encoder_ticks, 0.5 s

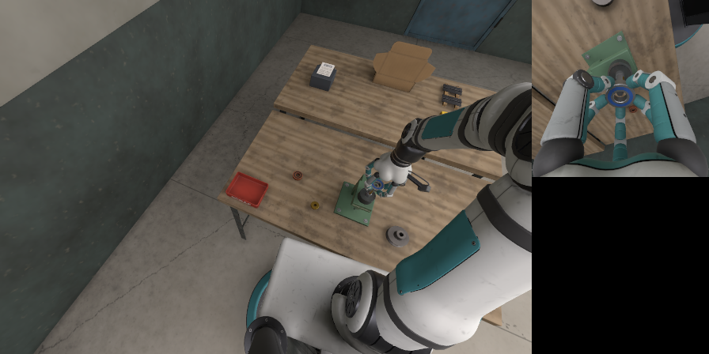R joints 5 14 127 0 39 -98, 466 -35 252, -1 0 -100, -6 100 0, 40, tips 0 -27 146, 26 -9 146, 16 23 146, -16 23 147, -27 -8 146. Torso joints 754. Camera 4 209 924, 47 16 -87, 33 -94 0
2104,2210,3492,2044,2494,931,40,0,-27,146,26,-9,146,16,23,146,-16,23,147,-27,-8,146,754

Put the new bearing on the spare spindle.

2107,2279,3499,2047,2415,926,25,0,-1,131,-8,4,122,-4,-9,121,6,-9,121,7,3,123,755
